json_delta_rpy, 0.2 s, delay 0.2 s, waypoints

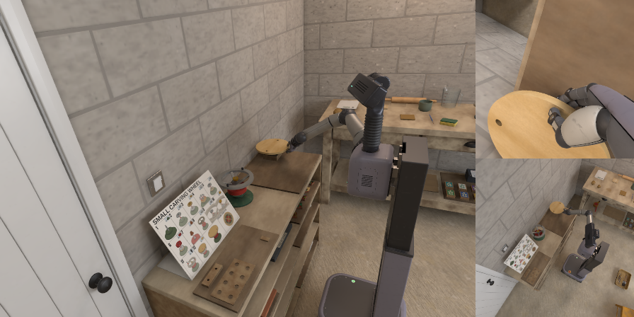R 595 -492 113, 88 -46 -9, -13 -6 -99, 6, tips 19 52 91, 18 71 105, 4 70 106, -11 68 103. Base. Camera -9 1181 976, 45 -76 -47, -88 -46 -11

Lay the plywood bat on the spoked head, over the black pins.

{"arm": {"position": {"x": -6.8, "y": 15.5, "z": 36.8}, "rotation": {"roll": 0.0, "pitch": -0.8, "yaw": 0.0}, "grip": 0.00, "thumb": {"thumb_x": 2.2, "thumb_y": 14.4, "thumb_z": -15.2}, "index": {"index_x": -0.3, "index_y": -12.8, "index_z": -0.8}, "middle": {"middle_x": 0.7, "middle_y": -12.0, "middle_z": -2.9}, "ring": {"ring_x": 0.3, "ring_y": -6.3, "ring_z": -0.8}}, "base": {"forward": -0.1, "left": -0.2, "turn_left": 0.0}}
